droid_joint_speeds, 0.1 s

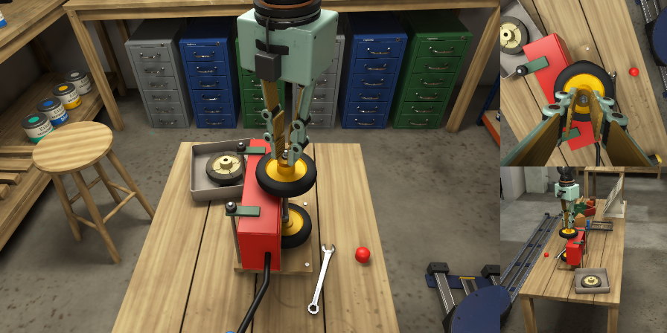R joints 5 33 105 0 42 -65, 769 -61 1036, 0 0 -100, -87 50 0, 22. Torso joints 144. Base. Camera 764 428 1453, 11 -72 -69, -99 -9 -7

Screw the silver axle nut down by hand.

[0.01, -0.01, 0.02, 0.01, -0.01, -1.56, 0.87, 0.000, 0.000, 0.000, 0.00]
